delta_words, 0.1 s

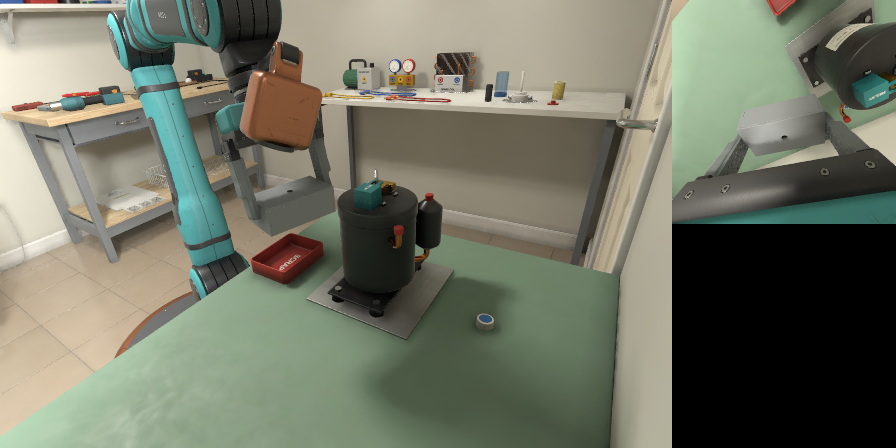R -71 188 444, 18 96 -23, 81 -1 58, 95. Camera 407, -3 46 89, 100 7 0

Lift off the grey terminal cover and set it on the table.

R left 20 down 59 near 18 tipaway 1 cw 9 tipright 1 close 6
